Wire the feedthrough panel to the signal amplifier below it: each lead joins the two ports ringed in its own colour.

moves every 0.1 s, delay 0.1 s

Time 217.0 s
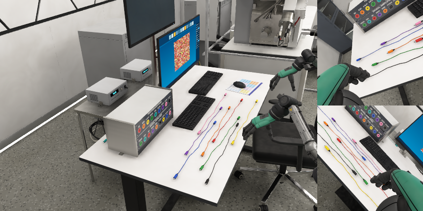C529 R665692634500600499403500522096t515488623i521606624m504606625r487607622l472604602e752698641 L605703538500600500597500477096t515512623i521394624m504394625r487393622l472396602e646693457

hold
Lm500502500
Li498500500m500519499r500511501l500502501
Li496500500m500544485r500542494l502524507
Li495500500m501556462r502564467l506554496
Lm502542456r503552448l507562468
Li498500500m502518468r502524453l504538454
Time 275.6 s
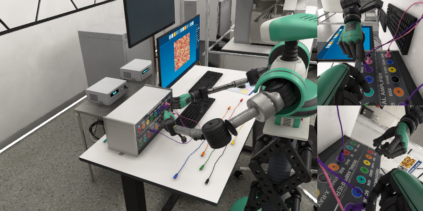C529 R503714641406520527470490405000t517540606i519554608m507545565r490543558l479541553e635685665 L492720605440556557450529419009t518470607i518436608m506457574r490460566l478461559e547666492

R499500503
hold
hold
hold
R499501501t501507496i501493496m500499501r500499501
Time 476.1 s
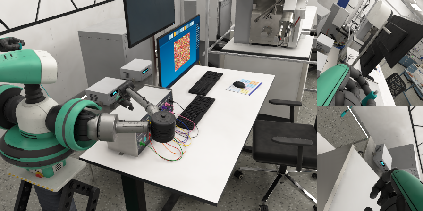C529 R449686589533588535426500568008t518531606i518564608m507544574r490540566l479539560e496651486 L322603612592526470469501405001t518465606i519443607m506455562r490456555l478458550e251644539

B490475511
B489473512
B488471513
B486469514
B486467515
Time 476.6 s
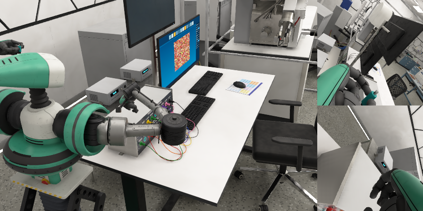C529 R455687581531588536424500565008t518531606i518564608m507544574r490540566l479539560e507651480 L327603599593526474473501404001t518465606i519443607m506455562r490456555l478458550e259644523

B485465516
B485463517
B483461518
B483460519
B482458519
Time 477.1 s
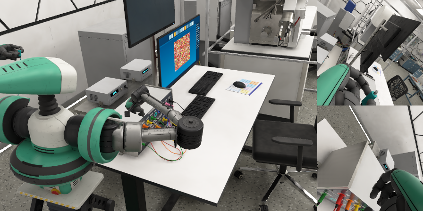C529 R463686571529588538420500560008t518531606i518564608m507544574r490540566l479539560e521651473 L335603581594526480479501402001t518465606i519443607m506455562r490456555l478458550e272644501

B482457519
B481455520
B481454521
B480452522
B480451522
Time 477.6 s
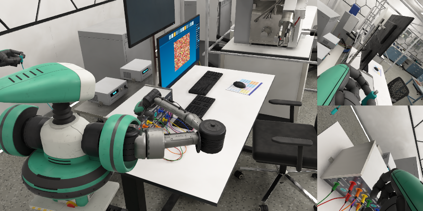C529 R475686559526588540416500554008t518531606i518564608m507544574r490540566l479539560e540651466 L346603559596526487486501401001t518465606i519443607m506455562r490456555l478458550e289644475

B479450523
B479450523
B479449524
B479448524
B478447524
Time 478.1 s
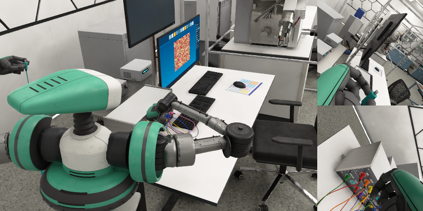C529 R489686546523588542412500547008t518531606i518564608m507544574r490540566l479539560e562651459 L361602536596526495495501400001t518465606i519443607m506455562r490456555l478458550e311644448

B477447524
B477446525
Lt500488494m500500501r500500501 B478446525
B478446525
B478446524
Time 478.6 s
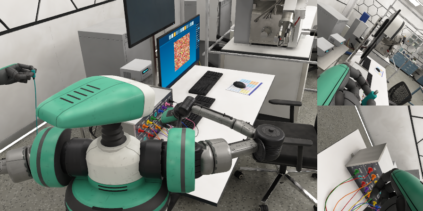C529 R506686534519588544408500539008t518531606i518564608m507544574r490540566l479539560e586651454 L379602513596526504504501400001t518465606i519443607m506455562r490457555l478458550e337644420

B477446524
B478446524
B478446525
B478446525
B478447524
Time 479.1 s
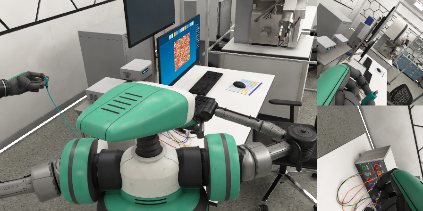C529 R523686524515588546405500530008t518531606i518564608m507544574r490540566l479539560e610651451 L399602491596526512512501401001t517465606i519443608m506455563r490457556l478458550e365644395

B478448524
B479449523
B479450523
B479451522
B479451522
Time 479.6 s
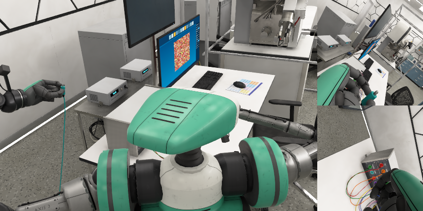C529 R541686516511588547402500522008t518531606i518564608m507544574r490540566l479539560e634651451 L420602472594526520521501402001t517465606i519443608m506455563r490457556l478458550e395644373

B480452522
B481454522
B482455521
B482457519
B482458519
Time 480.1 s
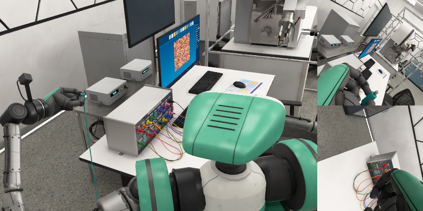C529 R558686509507588548401500514008t518531606i518564608m507544574r490540566l479539560e655651452 L441602456592526528529501404001t517465606i519443608m506455563r490457556l478458550e423644356

B483460518
B484461518
B485464517
B485465516
B486467515
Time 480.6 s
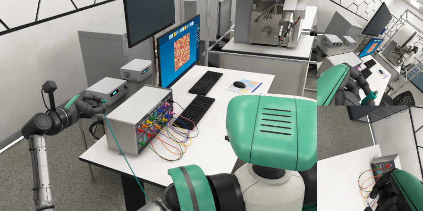C529 R572686505504588548400500507008t518531606i518564608m507544574r490540566l479539560e673651454 L459602444590526534535501406001t517465606i519443608m506455563r490457556l478458550e448644343

B487469514
B488472513
B488473512
B489475511
B490478510
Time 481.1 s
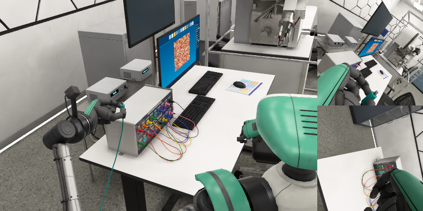C529 R583686502501588548400500502008t518531606i518564608m507544574r490540566l479539560e687651457 L473602436589526538540501408001t517465606i519443608m506455563r490457556l478458550e467644334

B492480509
B493482509
B493484507
B494487506
B495490505
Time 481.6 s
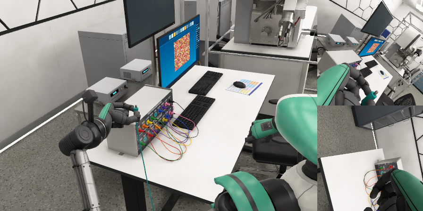C529 R591686501500588548400500499008t518531606i518564608m507544574r490540566l479539560e696651459 L483602431587526541543501410001t517465606i519443608m506455563r490457556l478458550e480644329

B497492504
B497494502
B499497501
B500498501
B502495504
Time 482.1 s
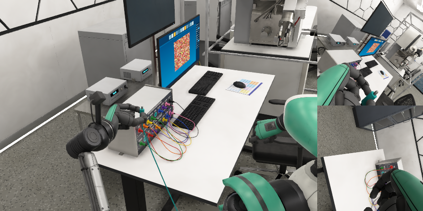C529 R594686500499588548400500498008t518531606i518564608m507544574r490540566l479539560e699651459 L486602429587526542544501410001t517465606i519443608m506455563r490457556l478458550e485644327

B503490508
B506483512
B508476515
L505498503500500500500 B511470520
B513465524
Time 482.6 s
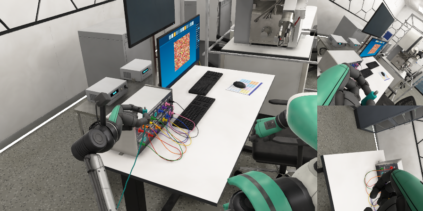C529 R594686504498588548400501495008t518531606i518564608m507544574r490540566l479539560e702651467 L489603429585526545547501411001t517465606i519443608m506455563r490457556l478458550e493644328

B515459528
B516454532
L501500501 B519449536
B521445538
B522441540
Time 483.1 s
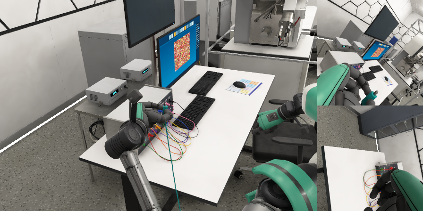C529 R600686518493588548401501484008t518531606i518564608m507544574r490540566l479539560e711651493 L504603433580526554556501417001t517465606i519443608m506455563r490457556l478458550e517644332

B523438543
B525435546
B526433547
B527431548
B527430548
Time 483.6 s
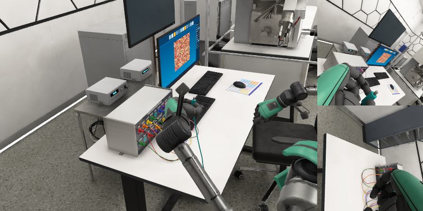C529 R606686540485588546405500469008t518531606i518564608m507544574r490540566l479539560e719651532 L524602441571526566568501427001t517465606i519443608m506455563r490457556l478458550e553644343

B527429549
B527429549
B527429549
B527431548
B526433547
